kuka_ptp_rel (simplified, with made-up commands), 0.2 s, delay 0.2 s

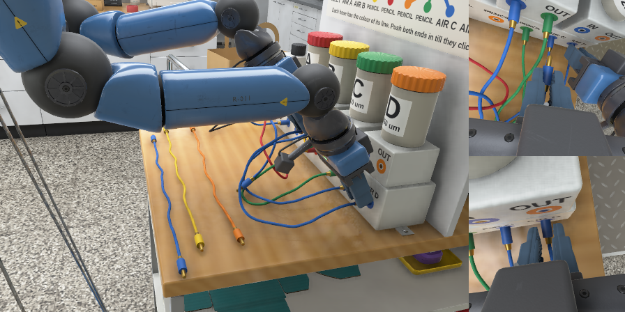R joints -1 18 73 0 -59 1, 662 -207 59, 52 0 -85, 0 -100 0, 17. L joints -32 19 85 -1 -66 38, 596 -103 150, 53 -31 -79, 0 -93 37, 11. Torso joints 831. Base. Camera 285 -693 415, 26 85 -46, 96 -27 5

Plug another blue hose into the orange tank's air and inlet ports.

R: PTP_REL {A1 -0.35, A2 -4.41, A3 11.03, A4 -0.87, A5 -6.75, A6 1.61}
L: PTP_REL {A1 0.04, A2 0.11, A3 -0.22, A4 0.04, A5 0.07, A6 -0.04}
L: GRIP(0.0)
